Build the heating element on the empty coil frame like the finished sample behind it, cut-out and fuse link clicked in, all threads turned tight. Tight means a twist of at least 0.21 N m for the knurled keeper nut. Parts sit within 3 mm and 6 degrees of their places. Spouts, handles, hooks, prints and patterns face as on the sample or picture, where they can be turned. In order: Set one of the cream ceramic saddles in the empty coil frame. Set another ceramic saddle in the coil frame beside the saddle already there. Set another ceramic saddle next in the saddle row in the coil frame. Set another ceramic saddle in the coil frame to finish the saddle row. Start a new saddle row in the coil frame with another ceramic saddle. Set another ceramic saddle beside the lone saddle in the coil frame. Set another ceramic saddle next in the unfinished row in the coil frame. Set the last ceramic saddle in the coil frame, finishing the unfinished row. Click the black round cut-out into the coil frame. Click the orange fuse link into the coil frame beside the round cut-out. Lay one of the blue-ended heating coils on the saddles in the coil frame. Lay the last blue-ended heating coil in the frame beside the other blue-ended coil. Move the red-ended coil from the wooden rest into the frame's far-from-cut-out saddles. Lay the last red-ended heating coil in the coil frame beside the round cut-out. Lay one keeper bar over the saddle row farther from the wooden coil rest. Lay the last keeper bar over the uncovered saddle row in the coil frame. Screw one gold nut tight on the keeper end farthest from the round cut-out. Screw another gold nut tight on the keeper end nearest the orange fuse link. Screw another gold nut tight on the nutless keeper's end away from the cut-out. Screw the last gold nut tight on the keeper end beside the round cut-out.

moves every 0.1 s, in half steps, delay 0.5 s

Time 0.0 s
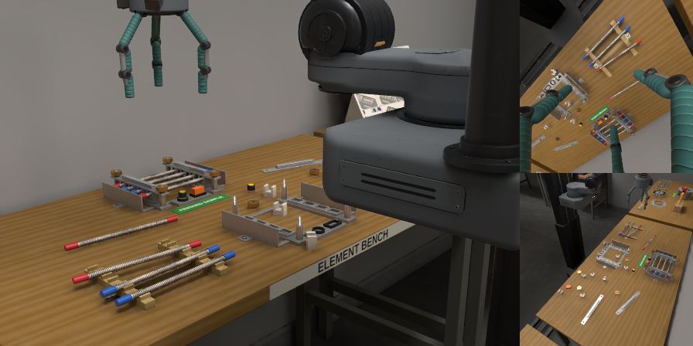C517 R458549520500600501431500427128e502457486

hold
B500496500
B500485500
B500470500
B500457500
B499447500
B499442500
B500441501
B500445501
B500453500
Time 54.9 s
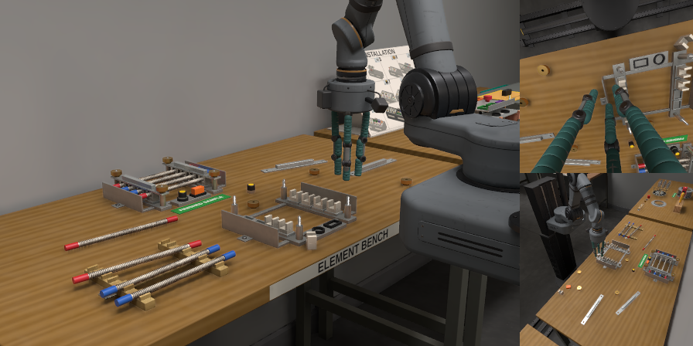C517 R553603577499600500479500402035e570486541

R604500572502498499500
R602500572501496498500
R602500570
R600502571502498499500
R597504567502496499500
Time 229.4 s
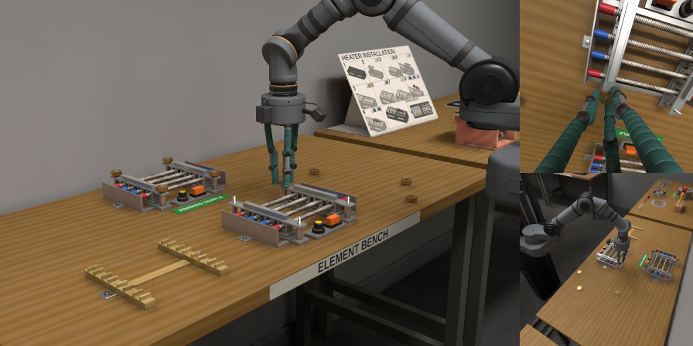C517 R513613592500600500501500400026e559509570

R500500500500610500500
R500500500499610498500
R500500500499610498500
R500500500502612499500
R499500498502612499500
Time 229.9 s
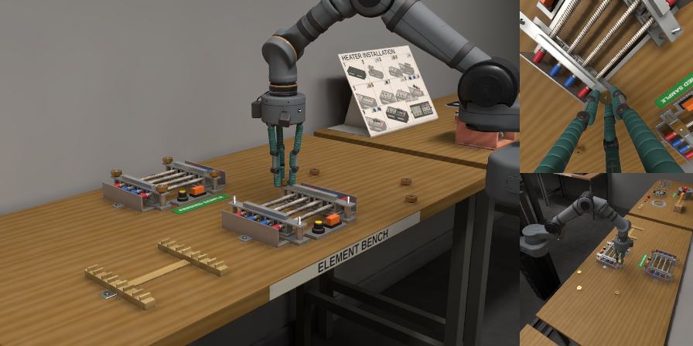C517 R513613592500600500414500449026e558509568

R499500498500610500500
R499500498500610500500
R499500498499610498500
R499500498499610498500
R499500498499610498500
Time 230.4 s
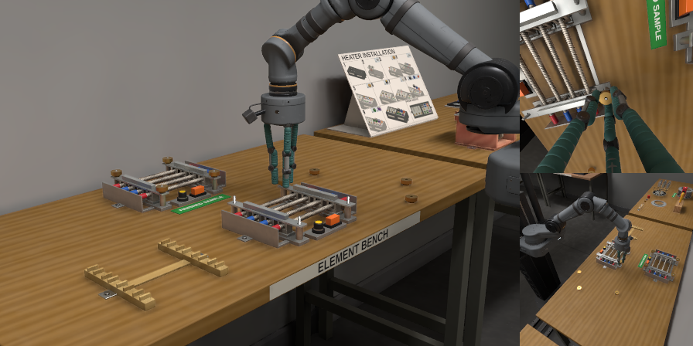C517 R513613592500600500413500549026e558511566

R499500498502606499500
R499500498501596498500
R498500499499558498500
R498500499500520500500
hold
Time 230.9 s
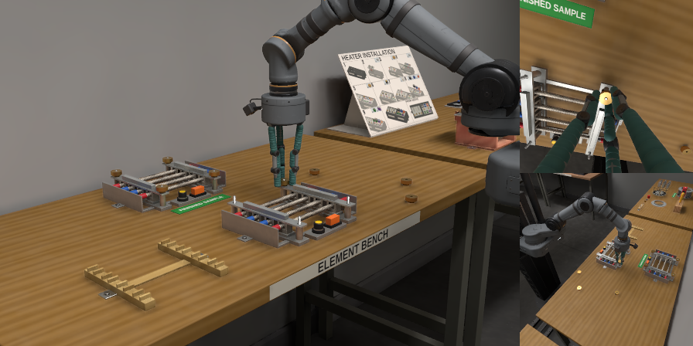C517 R513613592500600500498500600026e558512564

hold
R498500499500468500510
R498500499498436501505
R498500499498412501500
R501500502501400502500
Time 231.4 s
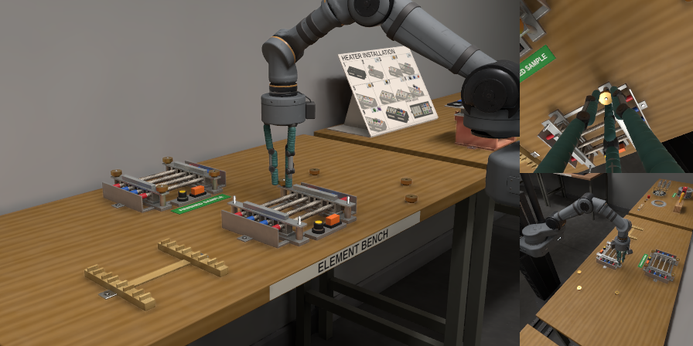C517 R513613592500600500552500586026e557513563

R502500499501396502500
R502500499498396501500
R500500500498394501500
R501500502500394500500
R500500500500396500500
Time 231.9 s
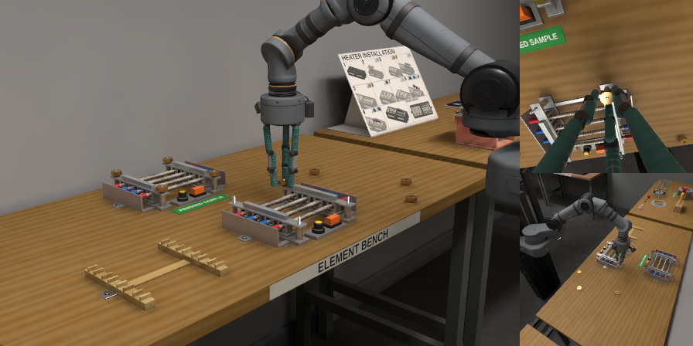C517 R513613592500600500504500600031e557512564

R500500500498396501500
R501500502498396501500
R501500502498396501500
R500500500500394500500
R499500498500394500500
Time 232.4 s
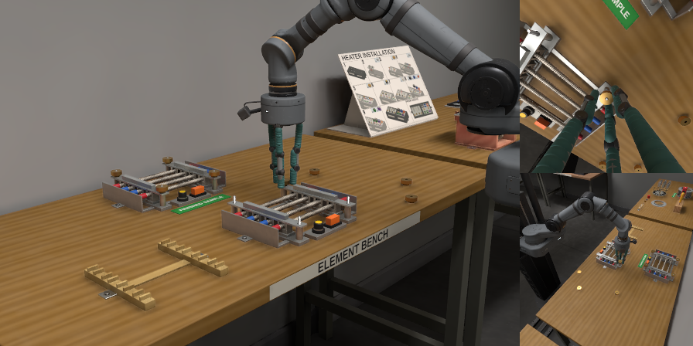C517 R513613592500600500418500558031e558510566

R500500500498396501500e501498502
R500500500498396501500
R500500500498396501500
R500500500500396500500
R501500502500396500500
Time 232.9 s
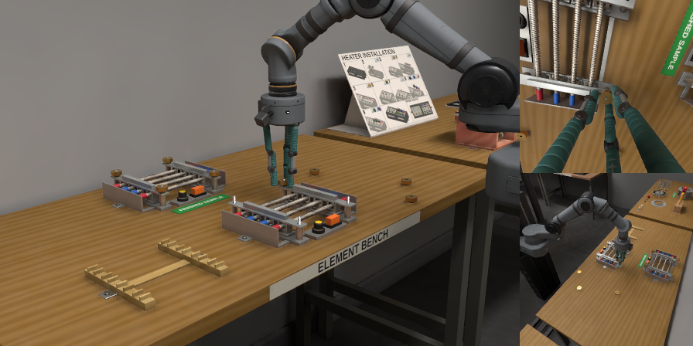C517 R513613592501600501407501463031e558509569

R500500500498394501500
R500500500498394501500
R500500500498396501500
R500500500500396500500
R500500500500396500500
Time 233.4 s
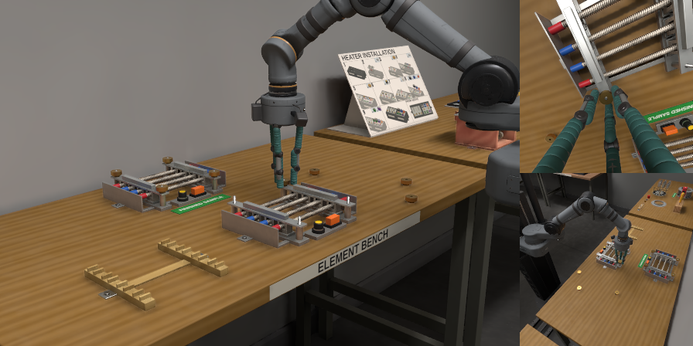C517 R513613592500600501479501402031e559509570

R500500500500394500500
R500500500498396501500
R500500500498408501500
R500500500500426500500
R500500500500458500500
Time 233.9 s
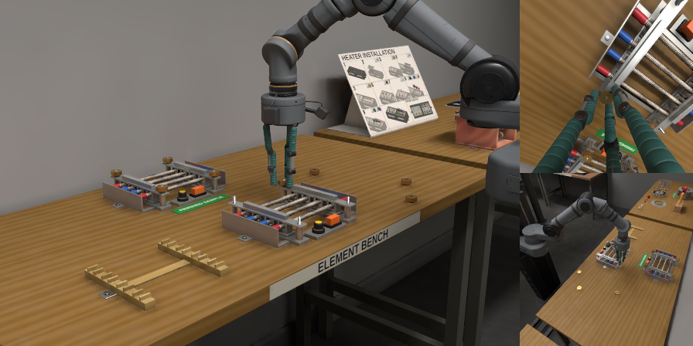C517 R513613592500600501571501429031e560509572

R500500500500486500500
hold
R500500500
R500500500500504500486
R500500500500522500500
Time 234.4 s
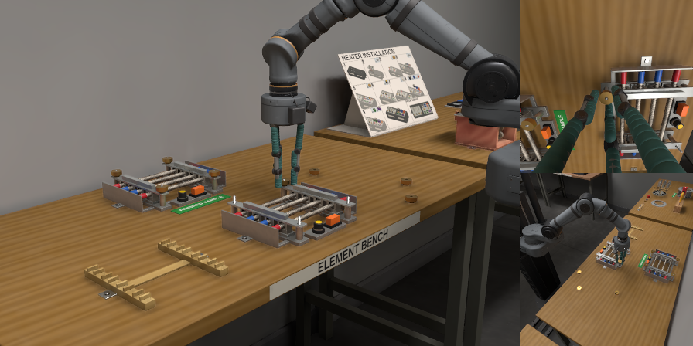C517 R513613592500600500600500504031e561509574

R500500500500546500500
R500500500500574500500
R500500500500594500500
R500500500500604500500
R500500500500606500500
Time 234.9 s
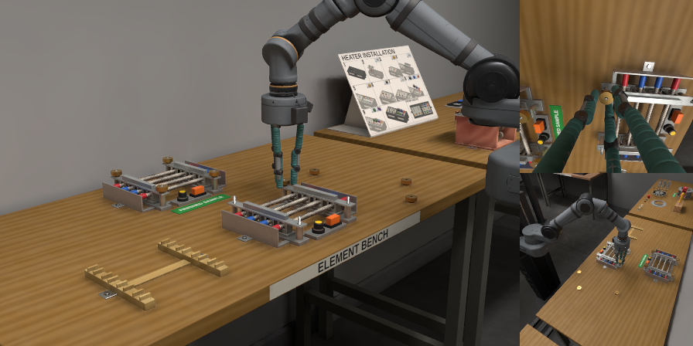C517 R513613592500600500600500503028e561509574

R500500500500606500500
R502500499499604498500
R502500499499604498500
R502500499501606498500
R499500498501606498500
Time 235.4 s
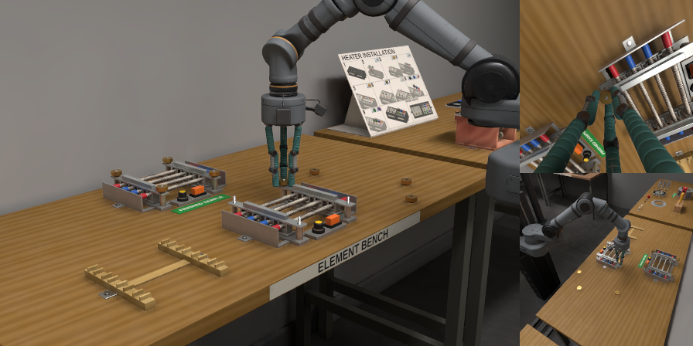C517 R513613592499600500572500431026e560509572

R499500498499606498500
R499500498500606500500
R499500498500604500500
R499500498500604500500e496504485
R499500498500606500500
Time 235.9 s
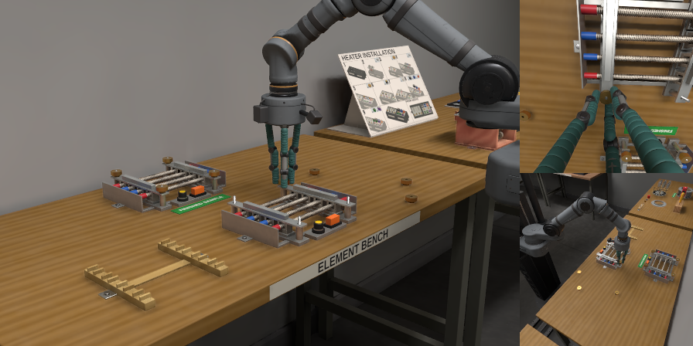C517 R513613592500600500482500402026e559509571

R499498498499606498500
R499498498499602498500
R498498499502592499500
R498498499502580499500
R498498499500574500500
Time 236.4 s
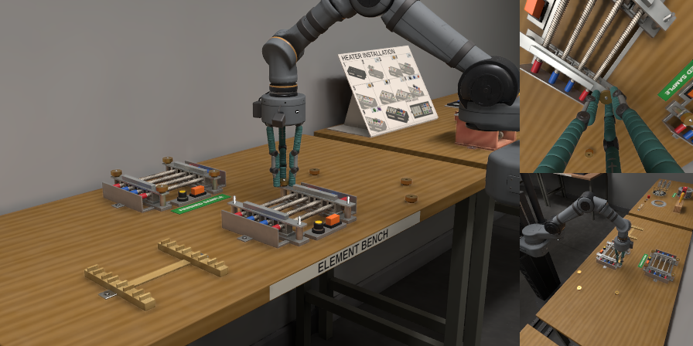C517 R513613592500600500408500461026e558510568

R498498499500576500500
R498498499500576500500
R500500500500494500500
hold
hold
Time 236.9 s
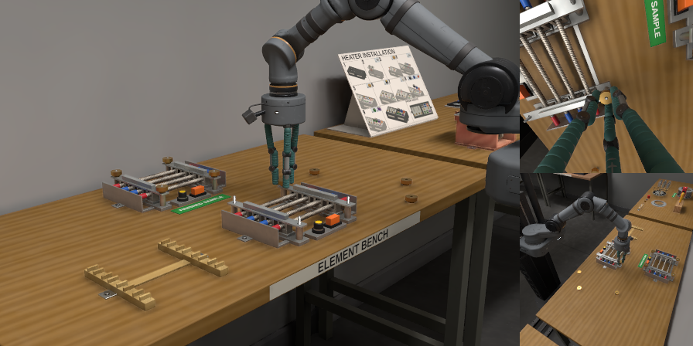C517 R513613592500600500411500545026e558511566

hold
hold
R500500500500508500500
R500500500500514500500
R500500500500514500500
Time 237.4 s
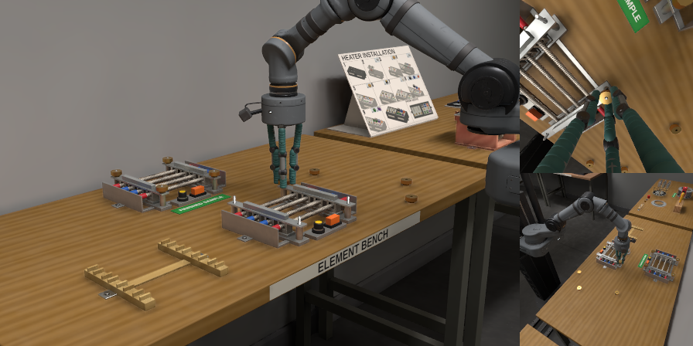C517 R513613592500600500421500561026e558511566

hold
hold
R500500500500502500510
R500500500500502500505
hold
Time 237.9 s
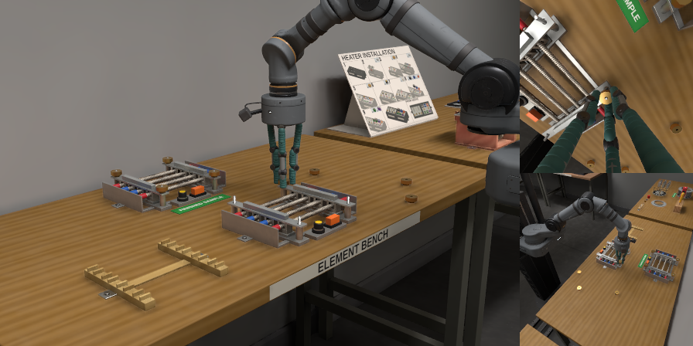C517 R513613592500600500423500564026e558511566

hold
hold
hold
R500478500
R502456506500496500500
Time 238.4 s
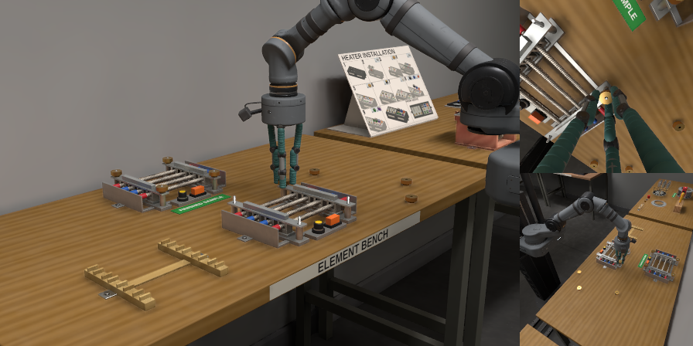C517 R513613592500600500425500566031e558511566

R515454533500470500500
R528468567498442501500
R538486595498422501500
R544496608498410501500
R546500610498404501500
R545500608498404501500
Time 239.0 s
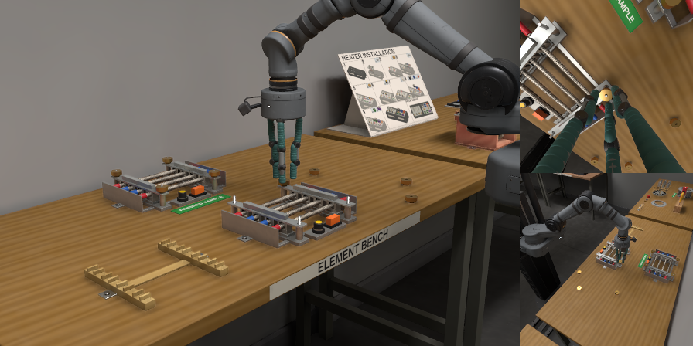C517 R514607593500600500422500563031e560508567

R545502608501404502500
R544502608501406502500
R541510599501414502500
R534522582500428500500
R519540549500456500500
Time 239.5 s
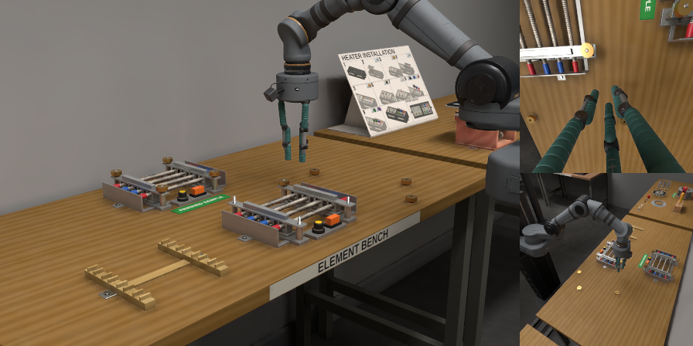C517 R525604620501600499401501489031e568510587

R507554517500482500500
R501548502
R498532501
R500514500
R500504500
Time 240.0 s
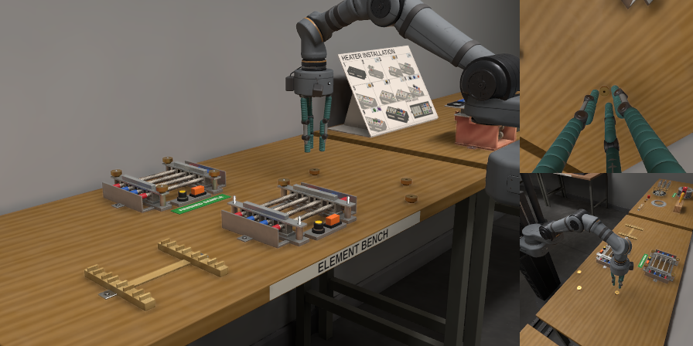C517 R536607645501600500436500423031e574519605

hold
hold
hold
R500516500501500502510
R498530499
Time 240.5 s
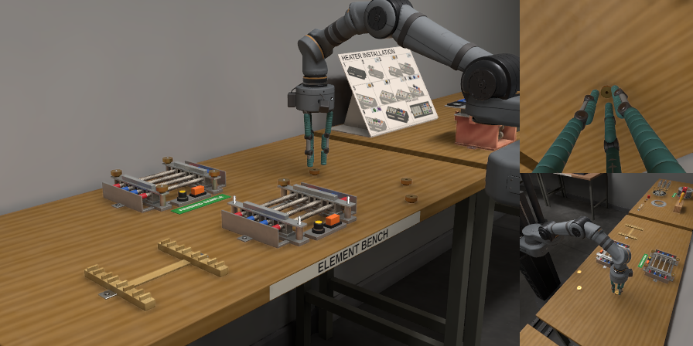C517 R536616646501600500439500421031e573523606

R498532499500500500500
R498524501
R500514500
hold
hold
hold
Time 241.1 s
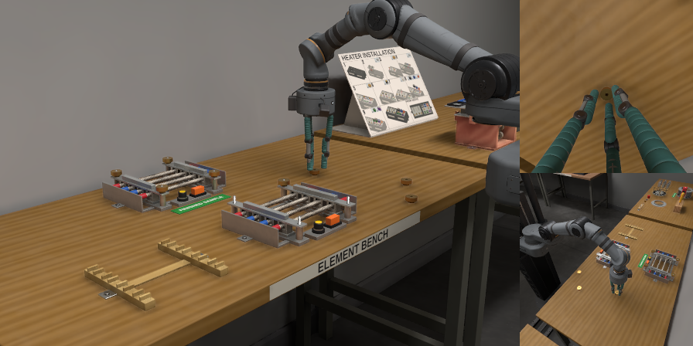C517 R536620646500600500439500421039e572524606

R500500500500500500460
hold
hold
hold
hold
hold
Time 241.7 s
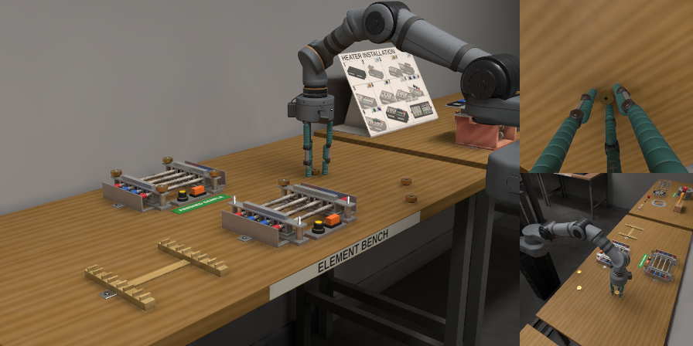C517 R536623646500600500439500421041e572525606

hold
hold
hold
hold
R500478500
